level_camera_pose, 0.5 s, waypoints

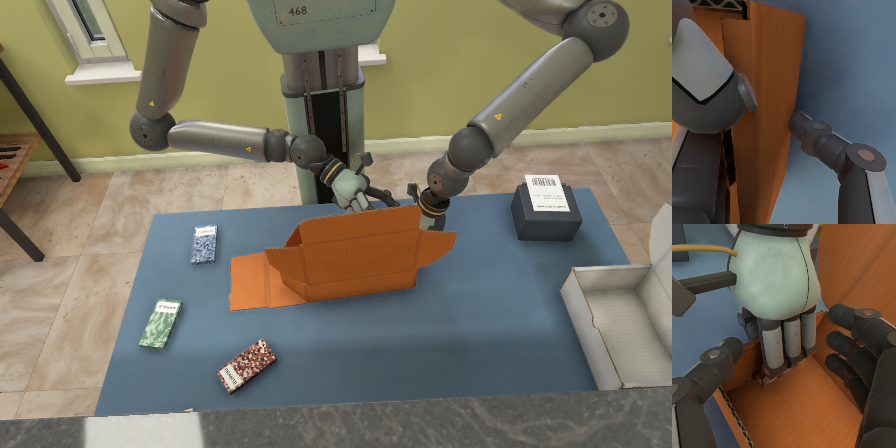R 75 747 626, 74 36 -56, -45 -34 -82, 68, tips 0 -43 144, 23 43 147, 0 42 147, -23 43 147. L 111 834 605, -27 96 -3, 95 28 13, 7, tips 0 12 143, 23 -13 146, 0 -13 146, -23 -13 146. Base. Camera 858, -4 77 64, 100 6 0
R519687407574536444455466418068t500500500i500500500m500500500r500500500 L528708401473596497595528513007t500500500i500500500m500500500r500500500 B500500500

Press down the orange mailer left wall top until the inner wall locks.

R518693406574537444455465418072t500496501i500501500 L527708401473596497595527513000t500492497i500508496m500507497r500507497 B500499500
